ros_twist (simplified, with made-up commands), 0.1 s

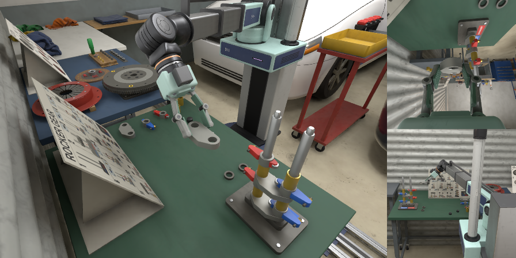R 788 455 977, 4 70 -71, -100 6 0, 46. Camera 1031 759 1264, -49 -63 -60, -78 62 -2

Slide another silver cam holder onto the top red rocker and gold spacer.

twist: {linear: {x: -0.047, y: 0.146, z: 0.174}, angular: {x: 0.00, y: 0.00, z: 0.00}}
gripper: {position: 0.036}
